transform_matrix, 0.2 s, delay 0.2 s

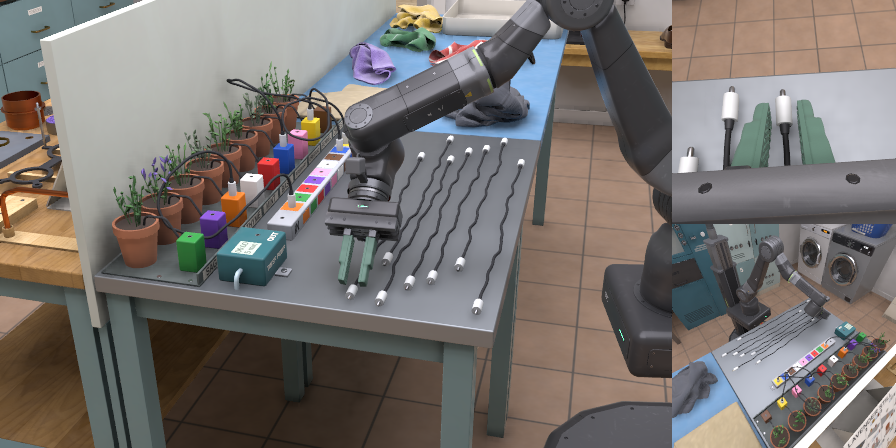R 624 211 26, 13 76 -64, 98 -18 -1, 20. Base. Camera 535 1300 640, 9 -90 -43, -100 -9 -3
matrix: 0.118 0.984 0.134 0.624 0.627 -0.178 0.758 0.211 0.770 -0.005 -0.638 0.026; gripper: 0.020
base: 0.000 0.000 0.000

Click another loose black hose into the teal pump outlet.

matrix: 0.115 0.984 0.134 0.624 0.629 -0.176 0.757 0.219 0.769 -0.003 -0.639 0.015
